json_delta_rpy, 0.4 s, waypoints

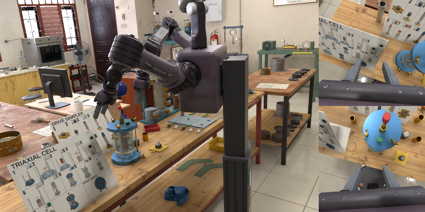R 381 4 368, 24 2 -97, 10 -100 0, 50. L 456 248 376, 50 0 -86, 0 -100 0, 50. Base. Camera -298 1284 759, 39 -88 -28, -92 -38 -8

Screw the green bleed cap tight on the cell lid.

{"right": {"position": {"x": 60.7, "y": -14.1, "z": 48.5}, "rotation": {"roll": 1.5, "pitch": -10.6, "yaw": 13.5}}, "left": {"position": {"x": 1.1, "y": -0.3, "z": -0.5}, "rotation": {"roll": 0.1, "pitch": 0.1, "yaw": 0.0}}, "base": {"forward": 0.1, "left": 0.0, "turn_left": 0.0}}
